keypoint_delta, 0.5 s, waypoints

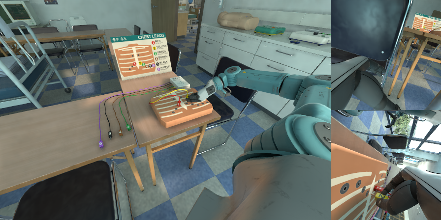R 120 381 517, -68 56 48, -57 0 -82, 1, tips 18 35 123, 17 58 125, 6 45 63. L -117 615 -132, 51 56 65, 78 1 -62, 96, tips 15 12 123, 21 -106 124, 4 -106 125. Base. Head -48 42. Camera 1184, 0 67 74, 100 0 0

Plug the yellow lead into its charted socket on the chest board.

R501505501497500496503500504t502517493i502483493m500500500 L500500500500501500500501500 B500501500
